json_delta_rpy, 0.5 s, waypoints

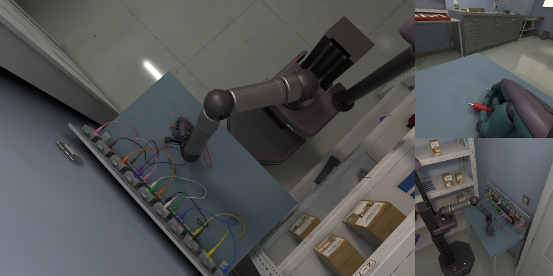R 494 -273 2, 27 -44 -86, -85 -53 0, 1, tips 18 35 105, 19 57 107, 6 44 72, -10 40 64, -21 40 58. Base. Camera 570 37 1497, -10 -11 -99, -74 68 0

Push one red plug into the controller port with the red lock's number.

{"arm": {"position": {"x": 10.2, "y": 71.6, "z": 102.8}, "rotation": {"roll": 3.8, "pitch": -4.6, "yaw": 16.5}, "thumb": {"thumb_x": 0.0, "thumb_y": 4.0, "thumb_z": -1.8}, "index": {"index_x": 0.8, "index_y": -4.9, "index_z": -2.0}, "middle": {"middle_x": 0.0, "middle_y": 0.1, "middle_z": -5.7}, "ring": {"ring_x": 0.1, "ring_y": -0.1, "ring_z": -4.6}, "little": {"little_x": 0.3, "little_y": -0.2, "little_z": -3.8}}}
